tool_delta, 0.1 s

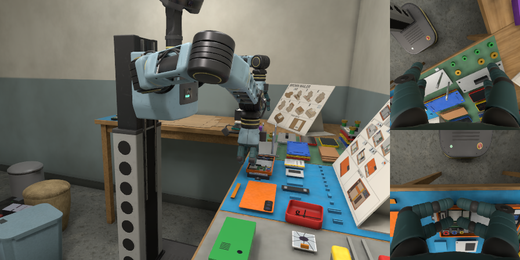R 178 301 829, 0 100 1, 34 -1 94, 3, tips 19 -9 109, 19 10 109, -19 10 109, -19 -10 109. L 306 167 1278, 0 100 0, 76 0 65, 112, tips 19 66 131, 19 -66 131, -19 -66 131, -19 66 131. Base. Camera 321, 0 21 98, 100 -1 0

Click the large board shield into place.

R500500505500500500497t500505500i500495500m500495500r500505500 L500500500500500500500i500500500m500500500r500500500 B500500500
